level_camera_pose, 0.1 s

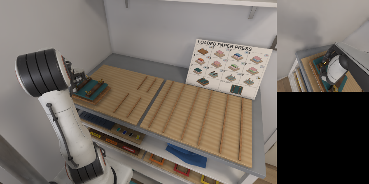R -426 661 811, -1 100 4, -16 -4 99, 2, tips 19 48 154, 26 80 157, 9 64 89, -14 61 79, -31 59 72. Base. Camera 742, -3 66 75, 100 5 0
R393665453499600504484496599002t500500500i500500500m500500500r500500500l500500500 B500500500

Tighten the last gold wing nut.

R394665453500600503473497596004t499498500i500501500l501500500
